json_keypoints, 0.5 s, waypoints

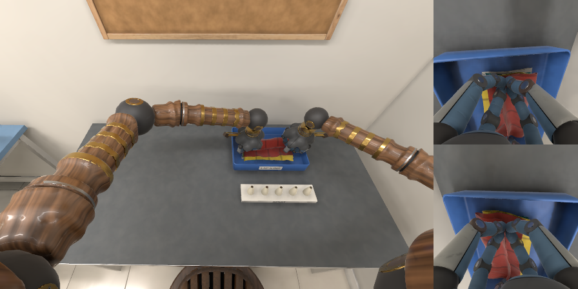R 690 -369 872, 26 0 -97, -67 72 -18, 2, tips 0 -11 176, 11 1 176, 1 10 177, -11 -2 177. L 691 -151 868, 26 0 -97, 70 69 19, 0, tips 0 10 182, 11 1 176, 2 -7 182, -11 2 176. Base. Head 0 52. Camera 113 -3 1640, 61 0 -79, 0 -100 0
{"right": {"points": [658.8, -369.4, 988.4, 697.1, -377.3, 874.4, 682.5, -361.6, 870.5], "thumb": [0.0, -11.1, 176.4], "index": [10.7, 0.8, 175.8], "middle": [0.8, 10.3, 176.6], "ring": [-11.3, -2.4, 176.9]}, "left": {"points": [659.1, -150.4, 983.5, 697.5, -143.9, 869.6, 683.6, -157.7, 865.8], "thumb": [0.0, 9.7, 181.6], "index": [11.5, 0.8, 175.9], "middle": [1.5, -7.5, 182.5], "ring": [-10.7, 2.0, 175.9]}, "base": [0.0, 0.0, 0.000], "head": [0.002, 0.909]}

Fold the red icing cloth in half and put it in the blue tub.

{"right": {"points": [653.9, -369.4, 984.8, 702.5, -388.4, 873.5, 667.3, -350.4, 864.1], "thumb": [0.0, -28.0, 178.9], "index": [28.3, 0.3, 179.0], "middle": [0.0, 28.2, 178.9], "ring": [-28.4, 0.5, 178.8]}, "left": {"points": [653.6, -150.5, 980.5, 699.2, -136.8, 868.5, 670.7, -164.9, 860.8], "thumb": [0.0, 23.7, 179.5], "index": [23.4, 0.2, 179.1], "middle": [-0.5, -24.0, 179.9], "ring": [-22.8, -0.3, 179.0]}, "base": [-0.1, 0.1, 0.000]}
